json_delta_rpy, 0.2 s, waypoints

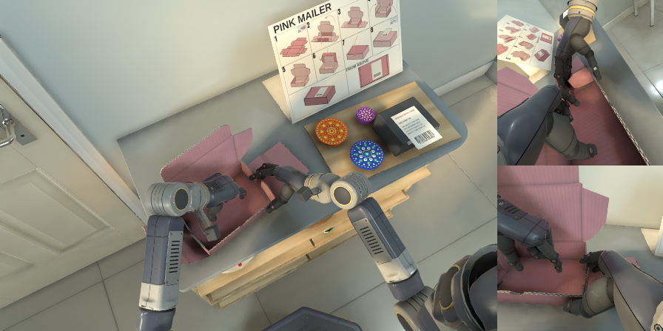R 486 -80 41, 7 63 -78, 100 -3 6, 81, tips 20 13 126, 26 108 123, 3 110 123, -12 107 122, -28 103 103. L 505 19 48, 0 1 -100, -22 98 1, 51, tips 15 -1 124, 15 -92 126, 6 -43 74, -10 -41 66, -22 -39 59. Base. Camera 166 83 915, 43 -17 -89, -46 -88 -6

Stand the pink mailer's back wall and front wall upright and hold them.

{"right": {"position": {"x": 0.1, "y": 0.3, "z": -1.4}, "rotation": {"roll": 0.1, "pitch": 0.4, "yaw": 0.0}, "grip": 0.81, "thumb": {"thumb_x": -0.2, "thumb_y": 1.9, "thumb_z": 0.0}, "index": {"index_x": -3.2, "index_y": 0.6, "index_z": -0.3}, "middle": {"middle_x": 2.4, "middle_y": -3.9, "middle_z": 0.9}, "ring": {"ring_x": 0.1, "ring_y": -0.7, "ring_z": 0.0}, "little": {"little_x": -0.2, "little_y": 1.7, "little_z": -0.1}}, "left": {"position": {"x": 1.1, "y": 3.8, "z": -22.6}, "rotation": {"roll": -0.6, "pitch": -0.3, "yaw": 0.5}, "thumb": {"thumb_x": 0.0, "thumb_y": 0.3, "thumb_z": 0.0}, "index": {"index_x": -0.3, "index_y": 0.4, "index_z": -0.1}, "middle": {"middle_x": 0.0, "middle_y": 0.0, "middle_z": 0.4}, "ring": {"ring_x": 0.0, "ring_y": 0.0, "ring_z": 0.2}, "little": {"little_x": 0.2, "little_y": 0.0, "little_z": 0.0}}}
